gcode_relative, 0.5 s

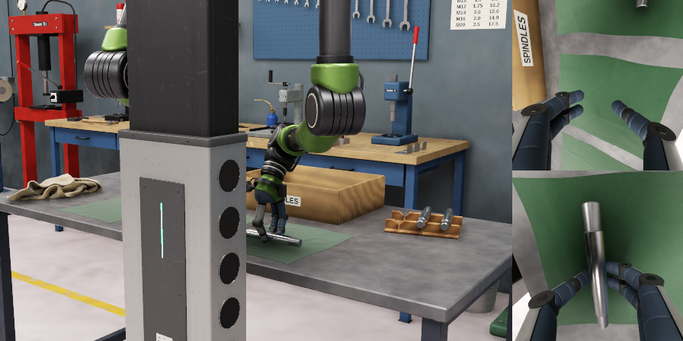R 193 5 27, 0 0 -100, 100 0 0, 17, tips 0 -17 144, 12 18 146, -12 18 146. L 220 243 114, 38 0 -93, -93 0 -38, 39, tips 0 29 146, 12 -28 146, -12 -28 146. Base. Camera -1058 -889 458, 79 59 -17, 60 -80 0

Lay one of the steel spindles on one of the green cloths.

T1 G91 G1 X0.6 Y0.3 Z-4.7 A0.0 B0.0 C0.0 S2.9
T1 M100 (thumb) 0.0 -1.0 1.5
T2 G91 G1 X0.0 Y0.0 Z0.0 A0.0 B0.0 C0.0 S39.8
